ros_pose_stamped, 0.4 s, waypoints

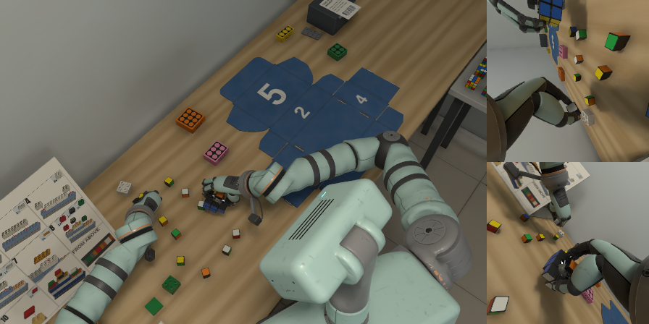R 500 16 89, 18 13 -98, 78 58 22, 50, tips 12 12 104, 21 74 105, 6 74 105. L 596 192 74, 66 27 -70, -40 92 -2, 7, tips 13 -25 105, 13 -51 106, 5 -37 53. Base. Camera -49 247 1185, 47 -26 -84, -49 -87 -1
right_pose: {position: {x: 0.4997, y: 0.0156, z: 0.0894}, orientation: {x: 0.447, y: 0.887, z: 0.098, w: 0.051}}
right_gripper: {position: 0.0497}
right_thumb: {thumb_x: 0.0120, thumb_y: 0.0116, thumb_z: 0.1042}
right_index: {index_x: 0.0206, index_y: 0.0736, index_z: 0.1051}
right_middle: {middle_x: 0.0060, middle_y: 0.0742, middle_z: 0.1053}
left_pose: {position: {x: 0.5964, y: 0.1918, z: 0.0736}, orientation: {x: -0.193, y: 0.902, z: 0.071, w: 0.380}}
left_gripper: {position: 0.0067}
left_thumb: {thumb_x: 0.0129, thumb_y: -0.0247, thumb_z: 0.1046}
left_index: {index_x: 0.0131, index_y: -0.0507, index_z: 0.1055}
left_middle: {middle_x: 0.0054, middle_y: -0.0373, middle_z: 0.0531}
base: {forward: 0.0000, left: 0.0000, turn_left: 0.000}

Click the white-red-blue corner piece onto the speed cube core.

right_pose: {position: {x: 0.5502, y: -0.0538, z: 0.0899}, orientation: {x: 0.446, y: 0.895, z: 0.003, w: 0.004}}
right_gripper: {position: 0.0347}
right_thumb: {thumb_x: 0.0160, thumb_y: 0.0543, thumb_z: 0.0873}
right_index: {index_x: 0.0186, index_y: 0.0496, index_z: 0.1022}
right_middle: {middle_x: 0.0045, middle_y: 0.0492, middle_z: 0.0993}
left_pose: {position: {x: 0.5963, y: 0.1908, z: 0.0734}, orientation: {x: -0.195, y: 0.902, z: 0.071, w: 0.378}}
left_gripper: {position: 0.0000}
left_thumb: {thumb_x: 0.0138, thumb_y: -0.0374, thumb_z: 0.1006}
left_index: {index_x: 0.0150, index_y: -0.0386, index_z: 0.1015}
left_middle: {middle_x: 0.0053, middle_y: -0.0373, middle_z: 0.0530}
base: {forward: 0.0000, left: -0.0001, turn_left: 0.000}
